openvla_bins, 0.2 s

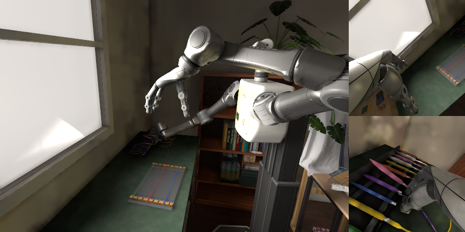R -157 231 1707, -31 90 32, 13 -29 95, 0, tips 18 39 122, 19 63 124, 7 47 80, -11 43 71. L -15 -17 649, -2 96 28, 93 12 -35, 104, tips 9 10 133, 25 -112 135, 6 -113 135, -11 -113 131. Base. Camera 718, 2 -96 -29

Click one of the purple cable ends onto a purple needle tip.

128 128 128 128 128 128 0 128 130 128 129 126 128 128 128 128 128 128 128 128 128 128 128 128 128 255 128 128 128 128 128 128 128 128 128 128 128 128 128 128 128
